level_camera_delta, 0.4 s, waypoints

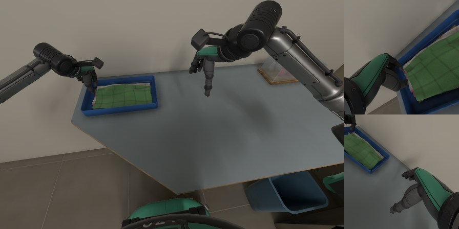R 95 292 364, -8 100 -2, -30 0 95, 96, tips 15 -12 123, 21 104 125, 4 106 125, -13 106 122, -28 104 102. L -326 406 450, -7 100 -1, 12 0 -99, 18, tips 15 -24 124, 15 -70 125, 6 -43 74, -10 -40 65, -21 -39 59. Base. Head -9 46. Camera 471, 1 80 60, 100 -2 0

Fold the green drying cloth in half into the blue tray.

R500500500t500500500i500502499m500500500r500500500l500499500 L501513510500500500502t500502500i500499500m500500501r500500501l501500501 B500500500 E499500
